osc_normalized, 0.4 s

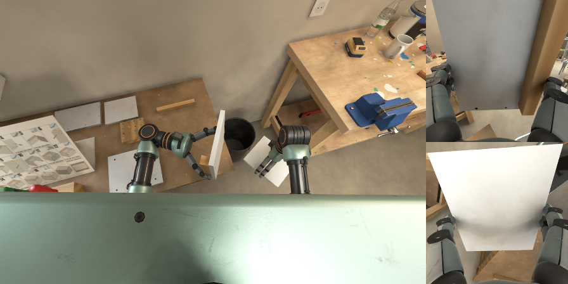R 366 -242 118, 3 0 -100, -74 67 -2, 126, tips 0 -81 142, 12 81 142, -12 81 143. L 329 -5 287, -27 -96 5, -96 26 -11, 126, tips 0 82 140, 12 -81 142, -12 -81 142. Base. Camera 114 1 830, 42 0 -91, 1 -100 0

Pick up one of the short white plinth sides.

[0.000, -0.001, 0.000, 0.000, 0.000, 0.000, -1.00, 0.000, 0.000, 0.000, 0.000, 0.000, 0.000, 0.000, 0.000, 0.000, 0.000, -0.001, 0.000, 0.000, 0.000, 0.000, -1.00, 0.000, 0.000, 0.000, 0.000, 0.000, 0.000, 0.000, 0.000, 0.000, -0.003, -0.005, -0.046]
